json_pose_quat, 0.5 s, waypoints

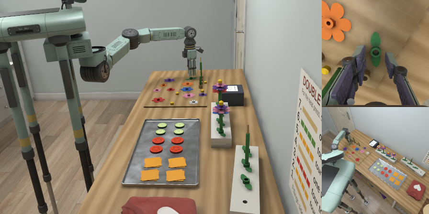R 812 300 856, 0 0 -100, -5 100 0, 34. Base. Camera 199 -1553 1479, 20 90 -40, 97 -24 -7
{"arm": {"position": [0.812, 0.300, 0.856], "rotation": [0.001, 0.024, -1.000, 0.000], "gripper": 0.034}, "base": [0.000, 0.000, 0.000]}

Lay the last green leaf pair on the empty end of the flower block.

{"arm": {"position": [0.811, 0.302, 0.831], "rotation": [0.000, 0.024, -1.000, 0.000]}}
